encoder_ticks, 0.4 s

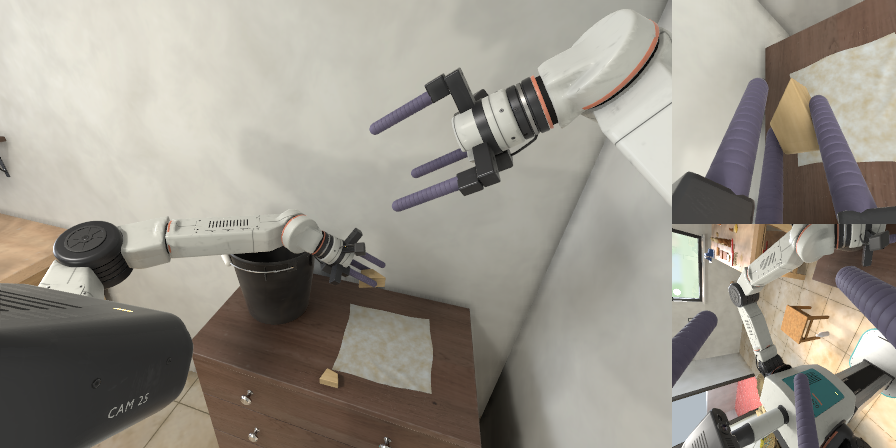R joints 162 47 57 83 143 93 -44, 499 -141 610, 14 81 -57, 86 -39 -34, 116. L joints 111 31 77 92 104 38 -48, 706 -93 252, 37 -73 -58, -90 -13 -41, 45. Torso joints 778. Camera 51 -180 759, 84 25 -49, 30 -95 3
3894,2588,2696,2993,3671,3108,1542,116,3309,2401,2929,3098,3236,2485,1499,45,778

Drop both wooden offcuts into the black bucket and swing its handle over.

3894,2588,2696,2993,3670,3109,1542,116,3311,2485,3002,3047,3317,2651,1273,35,778
